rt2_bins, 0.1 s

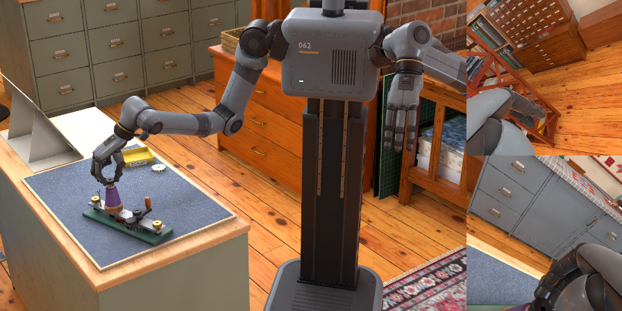R 440 -593 158, -1 0 -100, 60 -80 0, 18, tips 17 30 123, 25 65 124, 6 64 124, -13 41 59. L 566 219 444, 0 1 -100, -100 1 0, 96, tips 17 13 122, 29 -106 123, 6 -107 125, -18 -107 121. Base. Camera 1977 253 1094, -85 -26 -45, -27 96 -3

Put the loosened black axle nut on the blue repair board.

0 128 128 128 128 128 173 244 128 128 128 128 128 128 128 128 128 128 128 128 128 128 128 128 128 128 0 128 128 128 128 128 128 128 128 128 128 128 128 128 128 128
